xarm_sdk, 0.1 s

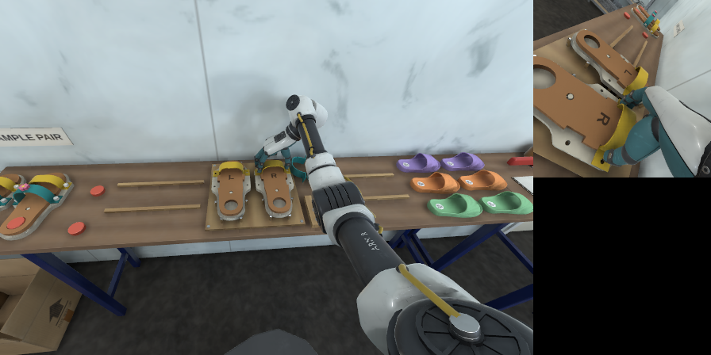R 597 -376 54, 4 -1 -100, 37 93 0, 80, tips 15 1 125, 23 98 126, 7 96 125, -10 42 58, -21 41 53. Base. Head -30 40. Camera 114 -46 583, 60 -38 -71, -49 -87 5
arm.set_servo_cartesian([597.3, -376.3, 53.5, 179.8, 2.2, 158.5])
arm.set_gripper_position(712)
arm.move_thumb(15.0, 1.3, 124.5)
arm.move_index(23.4, 97.6, 125.8)
arm.move_middle(6.9, 95.8, 125.4)
arm.move_ring(-9.7, 42.2, 57.9)
arm.move_little(-21.4, 41.1, 52.7)
base.move(0.0, 0.0, 0.0)
head.move(-29.7, 40.0)

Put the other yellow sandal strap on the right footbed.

arm.set_servo_cartesian([597.6, -376.4, 52.0, 179.8, 2.3, 158.5])
arm.set_gripper_position(577)
arm.move_thumb(14.7, 6.4, 125.0)
arm.move_index(23.2, 96.7, 126.5)
arm.move_middle(7.1, 90.2, 125.5)
arm.move_ring(-9.8, 42.1, 57.2)
arm.move_little(-21.8, 40.9, 52.2)
base.move(-0.1, -0.1, 0.0)
head.move(-29.5, 40.1)
